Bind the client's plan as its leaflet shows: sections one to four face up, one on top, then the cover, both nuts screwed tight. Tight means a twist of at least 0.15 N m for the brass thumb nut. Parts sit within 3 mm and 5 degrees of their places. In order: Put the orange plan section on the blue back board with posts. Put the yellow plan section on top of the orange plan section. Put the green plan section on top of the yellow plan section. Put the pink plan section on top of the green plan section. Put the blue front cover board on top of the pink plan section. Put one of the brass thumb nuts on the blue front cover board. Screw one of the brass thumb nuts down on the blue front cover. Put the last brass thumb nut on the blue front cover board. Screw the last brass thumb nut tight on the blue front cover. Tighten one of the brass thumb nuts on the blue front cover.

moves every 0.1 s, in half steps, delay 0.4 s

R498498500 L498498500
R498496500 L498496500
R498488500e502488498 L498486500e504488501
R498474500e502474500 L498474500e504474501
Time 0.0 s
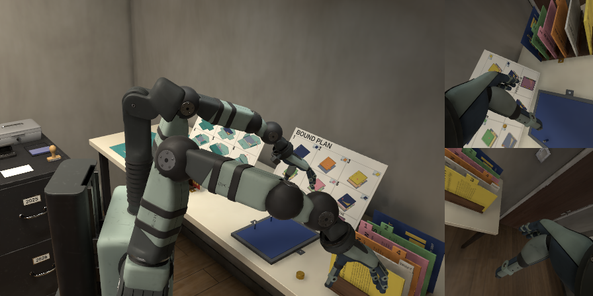C524 R573646417501600500600500509081t513490603i518589604m503590605r489590602e483591437 L566662548500600501400501491081t513510603i518411604m503411605r489410602e476590527

R498462500e504462501 L498462500e504462501
R496452499e502458500 L496454499e502458500
R498444500e501456496 L498444500e498456500
R498448500e501456496 L498448500e500458500
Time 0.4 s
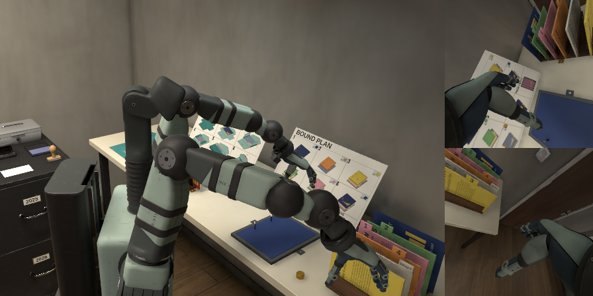C524 R573643417500600500600500509081t513490603i518589604m503590605r489590602e483588436 L566659548500600501400500491081t513510603i518411604m503411605r489410602e476587527

R498456500e502458498 L498454500e502458500
R498458500e504458501 L498458500e504458501
R498456500e504458501 L498456500e504458501
R498454500e502458500 L498456500e502458500
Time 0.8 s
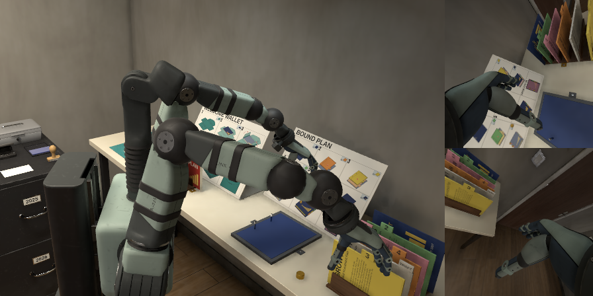C524 R573633417501600500600500509081t513490603i518589604m503590605r489590602e482579436 L566648548500600501400500491081t513510603i518411604m503411605r489410602e476578527

R496458499e502458500 L498458500e504458503
R496456499e502458498 L498454500e502458502
R498454500e502458498 L498454500e502458500
R498456500e504460499 L498456500e502460500
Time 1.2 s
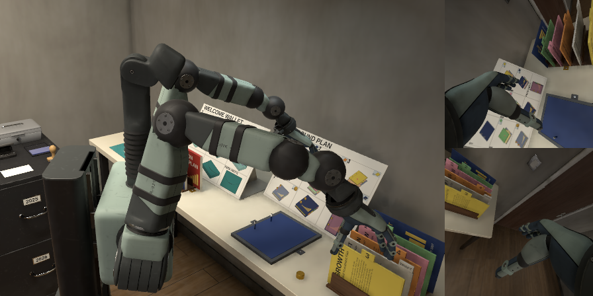C524 R573624417500600500600500509081t513490603i518589604m503590605r489590602e482570436 L566639548500600501400500491081t513510603i518411604m503411605r489410602e476569527

R498460500e504460501 L498460500e504460501
R498460500e504460501 L498460500e504460501
R498458500e504458501 L496458499e504460501
R496458499e504458501 L496458499e504458501
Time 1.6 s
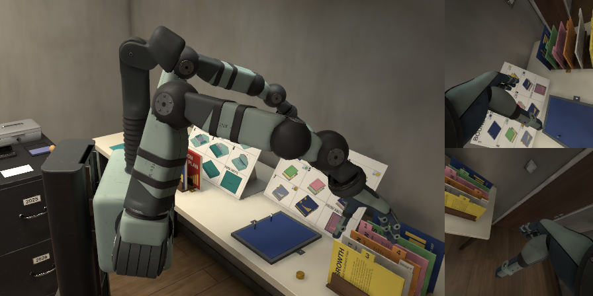C524 R573615417500600500600500509081t513490603i518589604m503590605r489590602e482561436 L566630548500600501400500491081t513510603i518411604m503411605r489410602e476560527

R496462497e504458501 L498462500e506458501
R496470499e506460503 L498470500e508460501
R498482500e506476501 L498482498e506476501
hold
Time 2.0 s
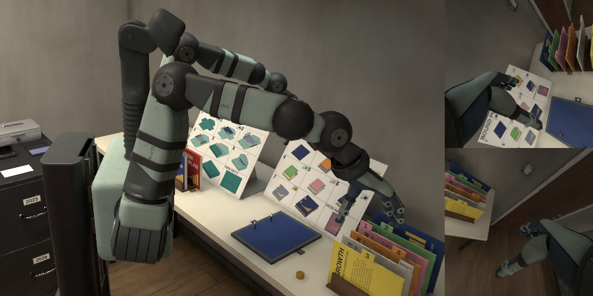C524 R573606417500600500600500509081t513490603i518589604m503590605r489590602e482552436 L566622548500600501400500491081t513510603i518411604m503411605r489410602e476551527

hold
R498498500
hold
hold
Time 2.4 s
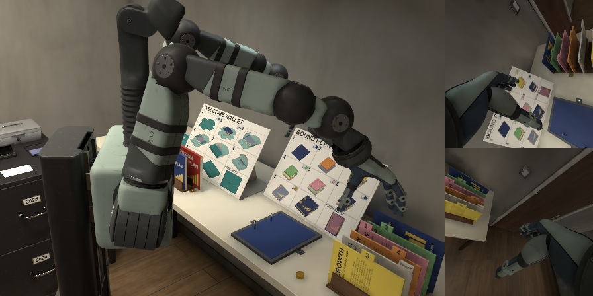C524 R573602417500600500600500509081t513490603i518589604m503590605r489590602e483547437 L566618548500600501400500491081t513510603i518411604m503411605r489410602e476546527

B501500503
B503499511
B507498525
B511497539
B515496552
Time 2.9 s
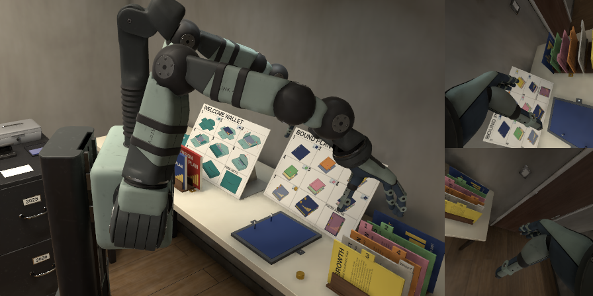C524 R573602417500600500600500510081t513490603i518589604m503590605r489590602e483547437 L566618548500600501400500491081t513510603i518411604m503411605r489410602e476546527

B518496562
B520496570
B521495574
L494498501 B522495577
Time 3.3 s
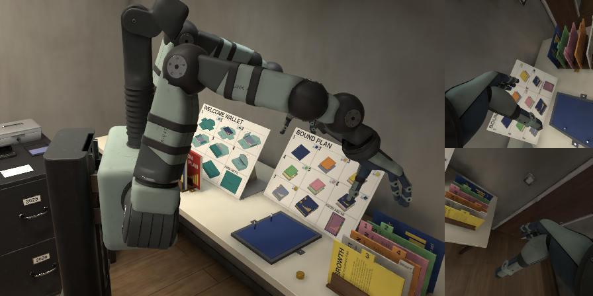C524 R582602430500600500598500520081t513490603i518589604m503590605r489590602e491547440 L562618560500600501402500481081t513510603i518411604m503411605r489410602e475546529

B521495576
B521496573
B519496565
B516496556
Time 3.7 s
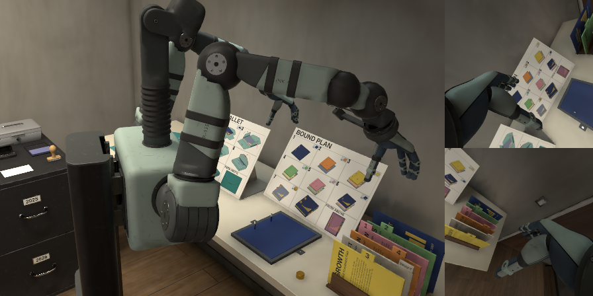C524 R597602460500600500592500540081t513490603i518589604m503590605r489590602e505547450 L550618582500600501408500461081t513510603i518411604m503411605r489410602e471546534

B512497544
B509498532
B505499517
hold
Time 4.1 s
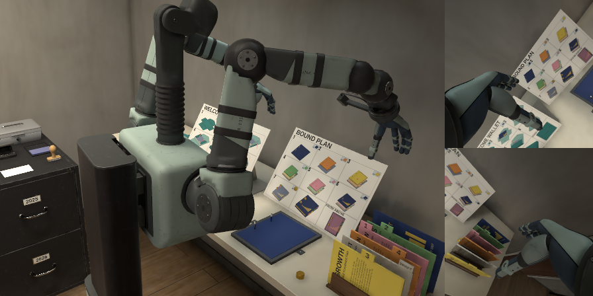C524 R605602489500600500582500557081t513490603i518589604m503590605r489590602e516547462 L535618600500600500417500444081t513510603i518411604m503411605r489410602e466546537

hold
hold
hold
hold
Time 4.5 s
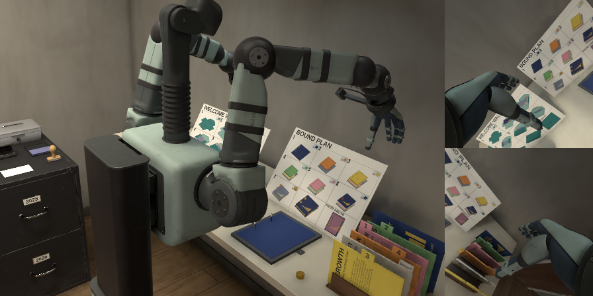C524 R605602499500600500579500562081t513490603i518589604m503590605r489590602e519547466 L529618605500600501421500438081t513510603i518411604m503411605r489410602e465546538

hold
hold
hold
R505544493511500506500t500502501i500498501m500498500r500498500 L509540479498514500500t500499501i500502501m500502500r500502500
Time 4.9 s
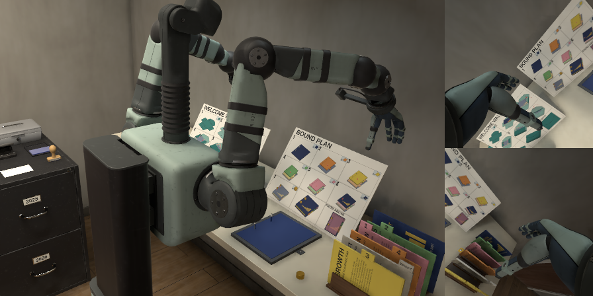C524 R605602498500600500579500562081t513490603i518589604m503590605r489590602e519547466 L529618605500600501421500439081t513510603i518411604m503411605r489410602e465546538

R514590486521500511500t500505501i500495501m500495500r500495500 L522580461496528501500t500495501i500505501m500505500r500505500
R523616483526500514500t500508501i500492501m500492500r500492500 L529602451494536501500t500492501i500508501m500508500r500508500
R524612485527500512500t500510500i500491500m500490500r500490500 L531598454494536501500t500490501i500509500m500510500r500510500
R518612484527500512500t500510500i500490500m500489500r500489500 L527600451494536501500t500489500i500510500m500511500r500511500
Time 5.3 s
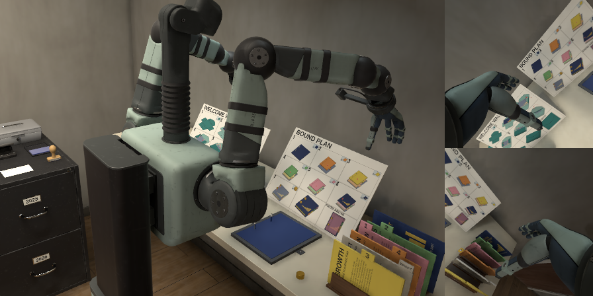C524 R606605498499600503579499562081t513490603i518589604m503589605r489589602e521547465 L529621604500600500419500441081t513510603i518411604m503411605r489410602e466546539

R516610484527500512500t500511500i500490500m500489500r500489500 L525598451494536501500t500489500i500510500m500511500r500511500
R516608484529500512500t500511500i500489500m500489500r500489500 L523598453494536501500t500489500i500511500m500511500r500511500
R516610486528500514500t500512500i500489500m500489500r500489500 L525600453494536501500t500489500i500511500m500511500r500511500
R520612487526502514500t500511500i500489500m500489500r500489500 L527600453494534501500t500489500i500505500m500502500r500505500
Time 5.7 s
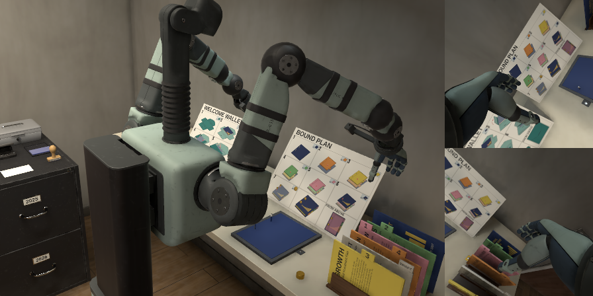C524 R610629496490597522579494561064t513501604i518577605m503578605r490578602e538550460 L536642594498600496407496464064t513499605i518423605m503422605r490422602e473551548

R520606489525502511500t500510500i500489500m500488500r500489500 L526592457494532501500t500501500i500501500m500501500r500501500
R509566491517500506500t500510500i500495500m500493500r500495500 L514558472496522499500t500501500i500502500m500502500r500502500
R501520496t500503500i500495500m500495500r500495500 L502520488t500497500i500503500m500502500
Rt500503500i500496500m500497500r500496500 Lt501479496i500512498m500506499
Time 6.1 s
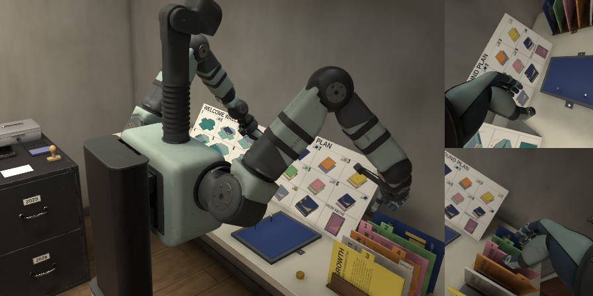C524 R614652494481590540580490559037t513514604i518564605m503565605r490564602e562562451 L541663584495600493401494489039t513486605i518435605m503434605r490434602e484561559

R492494501t500503499i500497499 Lt500499500i500501500m500501500
Rt501515495i500491497m500495498 Lt500504500m500501500
Rt500502500i500499500m500499500
Rt500505499i500497500m500498499
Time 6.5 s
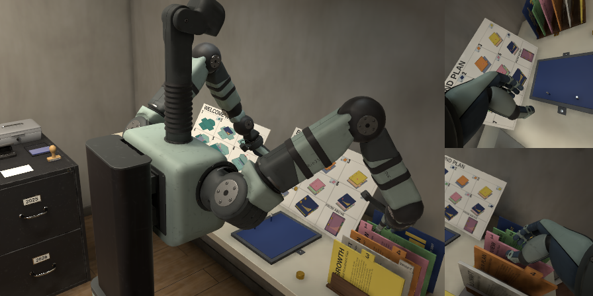C524 R616661493479586547580488559022t513521605i518556606m503556605r490557602e570570446 L543671580494599491400494499031t513481604i518439605m504435605r490436602e488566562

Rt499493503i500504502m500502501 Lt500501500
Rt500496501
hold
R494496499i500501500 L496498501
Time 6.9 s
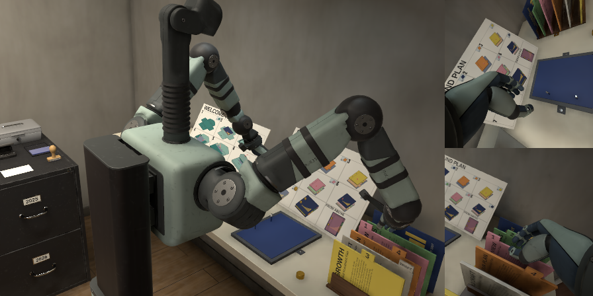C524 R616661493479586547580488559012t513528603i518552605m503553605r490555602e570570446 L543671580494599491400494499035t513484604i518437605m503436605r490436602e488566562

R494496499 L496498501
R494496499
L496498499
L496498499
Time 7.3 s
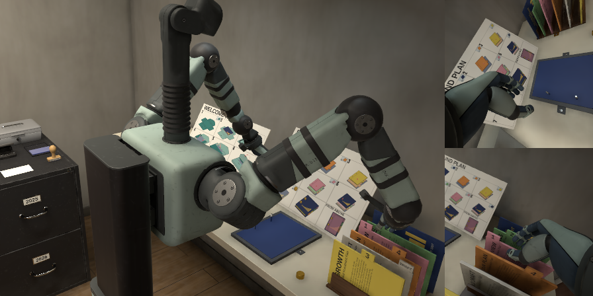C524 R615661493479586547580488559018t513524604i518555606m503555605r490555602e570570446 L543671580494599491400494499035t513484604i518437605m503436605r490436602e488566562

hold
R498502498 L496500501
R506524489 L487506504500498500500
R511546479 L483512508500496500500
R509556481 L487510504
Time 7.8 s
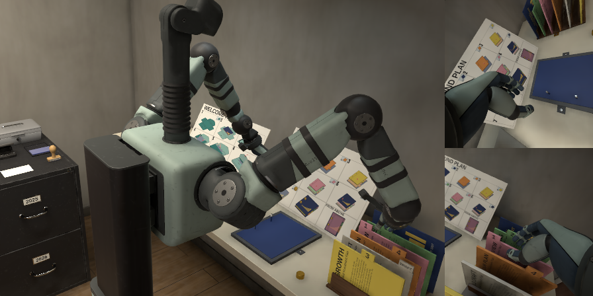C524 R615661492479586547580488559018t513524604i518555606m503555605r490555602e570569446 L543671580494599491400494499035t513484604i518437605m503436605r490436602e488566562

R503554490
R499548496 L496500499
R496542499
R496538499
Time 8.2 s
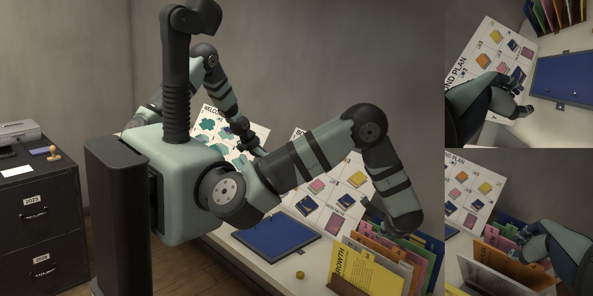C524 R617669489479586547580488559018t513524604i518555606m503555605r490555602e575576445 L541673582494599491400494497035t513484604i518437605m503436605r490436602e487566563

R498534500
R498520500
hold
hold
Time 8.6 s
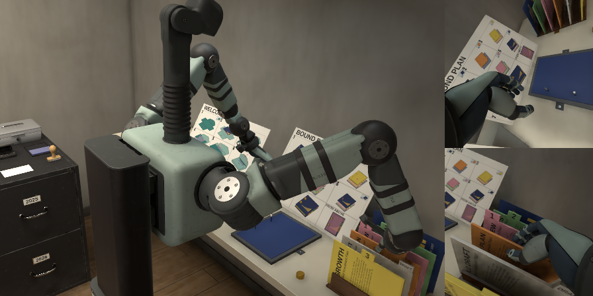C524 R617679489479586547580488559018t513524604i518555606m503555605r490555602e579583444 L540673582494599491400494497035t513484604i518437605m503436605r490436602e487566563

hold
hold
L500500500
hold
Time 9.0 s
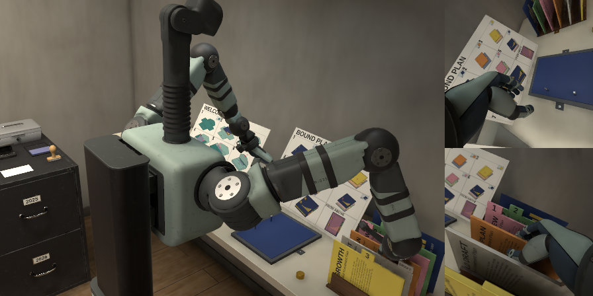C524 R617681489479586547580488559018t513524604i518555606m503555605r490555602e580586444 L540673582494599491400494497035t513484604i518437605m503436605r490436602e487566563

L500500500
hold
hold
Rt500499500i500499500r500499500
Rt500503500i500495500m500496500r500496500
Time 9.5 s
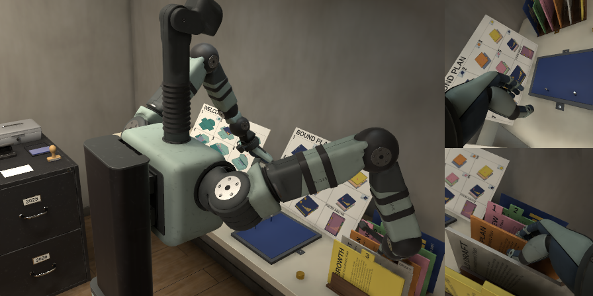C524 R617681489479586546580488559018t513524604i518555606m503555605r490555602e580586444 L541673582494599491400494497035t513484604i518437605m503436605r490436602e488567564

Rt500504500i500494500m500495500r500495500
Ri500494500m500495500r500495500
Rt500504501i500494500m500495500r500495500
Ri500494500m500495500r500495500
Rt500504500i500494500m500495500r500494500
Rt500506499m500494499r500495500
